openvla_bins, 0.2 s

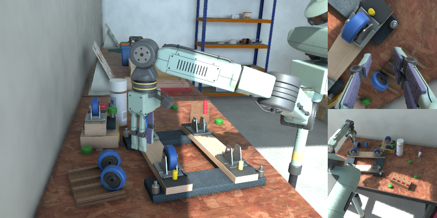R -54 89 874, -2 95 32, -51 26 -82, 41. Base. Camera 513, 3 -95 -31

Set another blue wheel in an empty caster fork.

99 136 124 128 101 119 87 128 128 128
